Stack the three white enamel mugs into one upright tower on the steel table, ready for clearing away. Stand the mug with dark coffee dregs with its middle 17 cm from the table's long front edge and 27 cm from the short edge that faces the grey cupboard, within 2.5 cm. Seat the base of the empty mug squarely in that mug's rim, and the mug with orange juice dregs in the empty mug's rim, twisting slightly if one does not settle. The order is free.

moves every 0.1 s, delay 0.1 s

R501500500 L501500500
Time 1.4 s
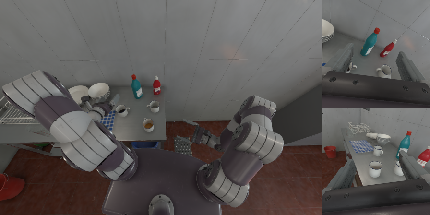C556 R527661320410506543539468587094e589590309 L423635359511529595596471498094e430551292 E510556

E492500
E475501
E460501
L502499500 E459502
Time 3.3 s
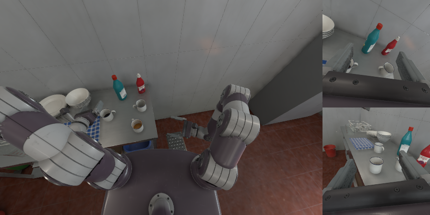C556 R511663323404506526523468592094e574592324 L401636343494529595595471515094e419552280 E500556

R501520500e499520499 L502520500e501521499
R501520500e499520500 L502520500e501521499
R501522500e500522501 L501522500e499522500
R501522500e500522500 L501522501e499522500
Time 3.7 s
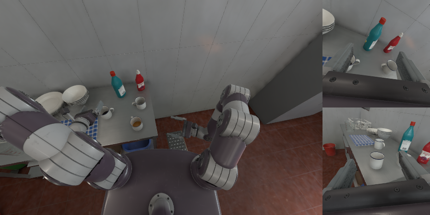C556 R511663323404506526523468592094e574592324 L401636343494529595595471515094e419552280 E500556

R501522501e499522500 L501521501e500522500
R501522501e499522500 L501521500e500522500
R501521500e499521500 L502520500e500521499
R502521500e500521500 L502520500e500521500
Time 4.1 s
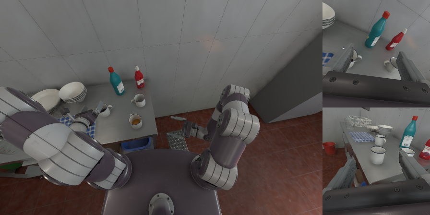C556 R511663323404506526523468592094e574592324 L401636343494529595595471515094e419552280 E500556

R502520500e500520500 L501520500e500521500
R501517501e499517499 L501517501e502518499
R501512501e498511498 L501512501e504513497
R501505500
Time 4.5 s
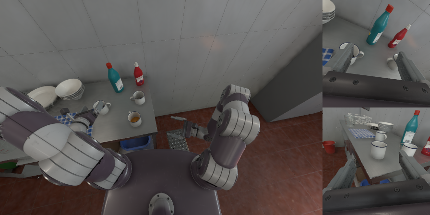C556 R511663323404506526523468592094e574591324 L401636343494529595595471515094e419552279 E500556

hold
hold
hold
hold
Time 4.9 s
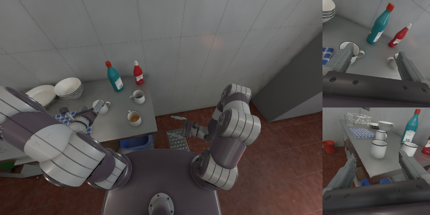C556 R511662323404506526523468592094e574590323 L401635343494529595595471515094e420551279 E500556

L498504505498503502460
L494509509496507505460
L492512511493510507466
L492513511492511508500
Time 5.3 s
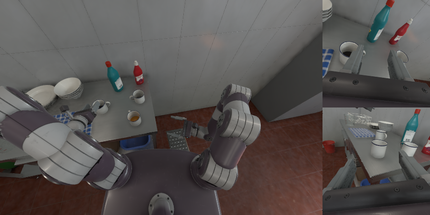C556 R511662323404506526523468592094e574590323 L399638346499533594597476509052e418552280 E500556

L494513510492512508500
L495513508492512509500
L495512507492512509500
L495512507491513508500
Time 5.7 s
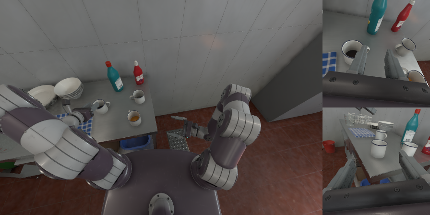C556 R511662323404507526523468592094e574590323 L396644350511545589599489493040e415554283 E500556

L495512506491513508500
L495512506492512509500
L495512506492512509500
L495512506492512509500
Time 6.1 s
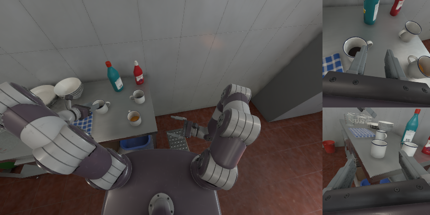C556 R511662323404507526523468592094e574590323 L394649353521558579597499475040e412556287 E500556

L495512506492512509500
L495513506492512509500
L494514506492512508500
L493515506491512508500
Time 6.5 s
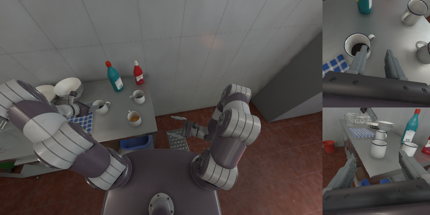C556 R511662323404507526523468592094e574590323 L391655355527570566590507456040e409558291 E500556

L493517507492512509500
L493519509493511508500
L495517508496507505500
L498513505498502502500
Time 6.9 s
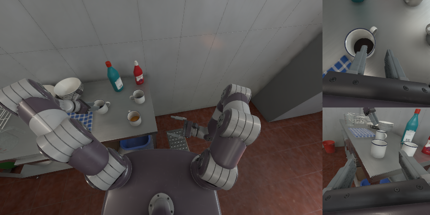C556 R511662323404507526523468592094e574590323 L388663358529580553580510441040e406563298 E500556

L500506502
hold
L501499500
hold
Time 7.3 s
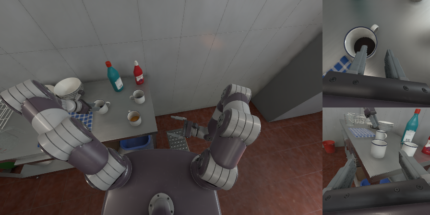C556 R511662323404507526523468592094e574591323 L387665359529580552580510440040e405566300 E500556

hold
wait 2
L502498500
hold
hold
